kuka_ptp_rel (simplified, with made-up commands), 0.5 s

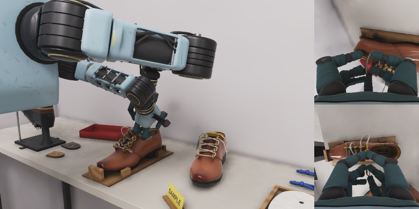R joints 77 34 -85 96 -91 73 -115, 477 -42 165, -1 32 -95, 100 -7 -4, 0, tips 19 -6 130, 19 7 131, -19 8 131, -19 -8 131. L joints 74 -18 -103 69 40 -99 86, 482 -96 133, 61 33 -72, -79 18 -59, 13, tips 19 15 109, 19 -14 110, -19 -14 109, -19 15 109. Torso joints 772. Base. Camera -231 -683 396, 77 61 -18, 62 -79 -2

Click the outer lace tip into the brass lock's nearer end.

L: PTP_REL {A1 0.03, A2 0.06, A3 0.03, A4 0.25, A5 0.02, A6 -0.16, A7 0.10}
L: GRIP(0.5)
L: SET_thumb({thumb_x 0.0, thumb_y -6.5, thumb_z 0.1})
L: SET_index({index_x 0.0, index_y 7.8, index_z 0.0})
L: SET_middle({middle_x 0.0, middle_y 6.8, middle_z 0.1})
L: SET_ring({ring_x 0.0, ring_y -6.7, ring_z 0.0})
